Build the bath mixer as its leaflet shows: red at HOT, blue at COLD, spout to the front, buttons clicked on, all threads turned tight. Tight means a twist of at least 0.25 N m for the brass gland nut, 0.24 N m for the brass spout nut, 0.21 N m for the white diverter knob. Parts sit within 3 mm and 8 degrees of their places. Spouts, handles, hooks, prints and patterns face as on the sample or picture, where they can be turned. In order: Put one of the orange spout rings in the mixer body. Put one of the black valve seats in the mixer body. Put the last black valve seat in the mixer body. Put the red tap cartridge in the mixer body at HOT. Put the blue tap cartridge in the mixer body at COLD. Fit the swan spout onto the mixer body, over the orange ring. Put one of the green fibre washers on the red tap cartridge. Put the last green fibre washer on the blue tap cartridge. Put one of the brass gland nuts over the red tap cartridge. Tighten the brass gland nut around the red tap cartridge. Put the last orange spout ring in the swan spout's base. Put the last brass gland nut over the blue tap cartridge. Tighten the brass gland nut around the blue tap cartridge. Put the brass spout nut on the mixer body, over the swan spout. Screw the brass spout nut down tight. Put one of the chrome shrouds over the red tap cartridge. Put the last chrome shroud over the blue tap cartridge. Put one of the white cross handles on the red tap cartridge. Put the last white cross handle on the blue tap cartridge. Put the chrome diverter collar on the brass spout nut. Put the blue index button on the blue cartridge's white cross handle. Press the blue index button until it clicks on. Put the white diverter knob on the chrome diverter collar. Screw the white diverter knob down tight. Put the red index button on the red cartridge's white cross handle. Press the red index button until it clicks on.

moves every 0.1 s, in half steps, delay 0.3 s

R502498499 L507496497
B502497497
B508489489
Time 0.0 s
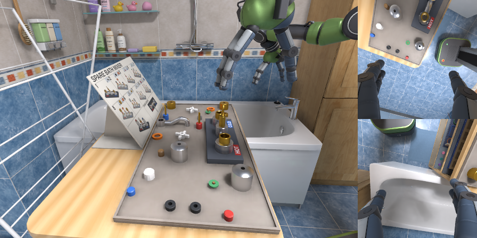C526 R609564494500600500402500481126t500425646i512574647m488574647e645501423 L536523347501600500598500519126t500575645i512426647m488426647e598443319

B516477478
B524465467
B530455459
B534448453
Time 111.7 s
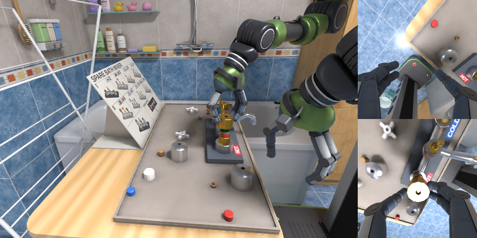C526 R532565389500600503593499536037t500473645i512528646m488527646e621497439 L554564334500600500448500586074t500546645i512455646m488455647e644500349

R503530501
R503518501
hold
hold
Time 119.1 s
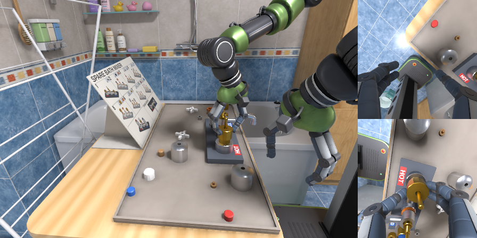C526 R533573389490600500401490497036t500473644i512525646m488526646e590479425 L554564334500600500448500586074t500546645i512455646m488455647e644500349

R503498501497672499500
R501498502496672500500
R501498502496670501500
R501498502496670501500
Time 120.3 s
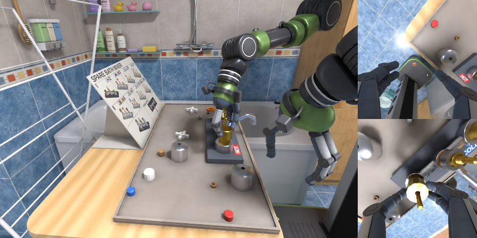C526 R533573389508600506575490565036t500472645i512524646m488525646e615495438 L554564334500600500448500586074t500546645i512455646m488455647e644500349

hold
hold
R502496499501494502500t500515496i500490497m500489497
R502496499501486502500t500501500i500499500m500499500
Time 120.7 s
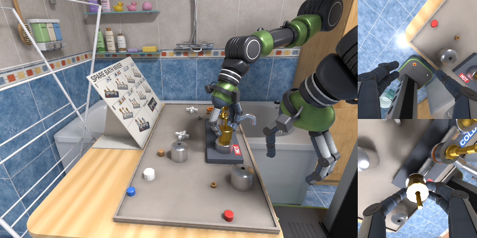C526 R533573389508600505580491559036t500472645i512524646m488525646e616495438 L554564334500600500448500586074t500546645i512455646m488455647e644500349

R502498499500464500500t500499500i500501500m500501500
R504498500500440500500t500497500i500502500m500502500
R504498500500406500500t500497500i500503500m500503500
R504500500498378501500t500497500
R504500500497356499500
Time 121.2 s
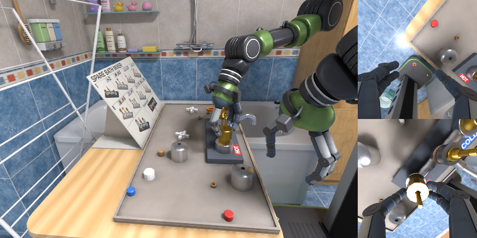C526 R533573389507600506571491570041t500470645i512527646m488528647e615495438 L554564334500600500448500586074t500546645i512455646m488455647e644500349

R502498499496342500500t500499500
R502496499496334500500i500501500m500502500
R502496499496330500500
R504496499496328500500t500501500i500502500
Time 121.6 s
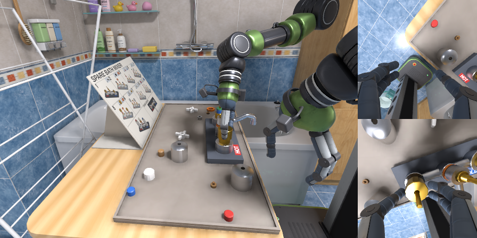C526 R533574389502599510512490599046t500467645i512529646m488530647e609493437 L554564334500600500448500586074t500546645i512455646m488455647e644500349

R504496500497328499500t500500501i500502500m500501500
R504496500497330499500i500502500m500501500
R505496502499330498500t500499500
R505496502499330498500
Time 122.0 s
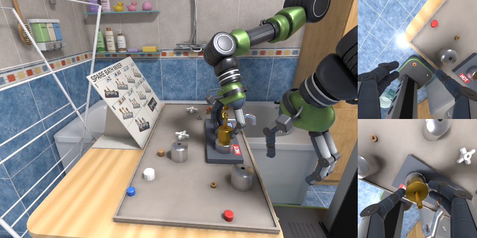C526 R533573389493600507431490572047t500467645i512531646m488531647e598486432 L554564334500600500448500586074t500546645i512455646m488455647e644500349

R506496504499330498500i500501500
R506496504501330497500
R506496504501330497500
R503496503501330497500
